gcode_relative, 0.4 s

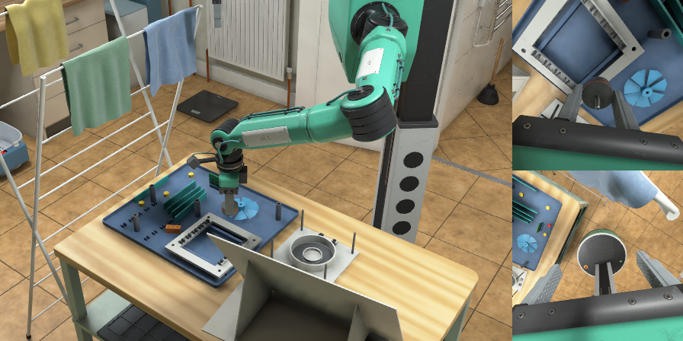R 500 -39 1296, 0 0 -100, 0 -100 0, 110. L 483 463 980, 1 0 -100, -7 -100 0, 43. Base. Camera 503 1781 2018, -5 -82 -58, -100 6 1

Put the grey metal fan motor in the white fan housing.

T2 G91 G1 X-85.1 Y37.3 Z2.8 A0.0 B0.0 C0.0 S34.0
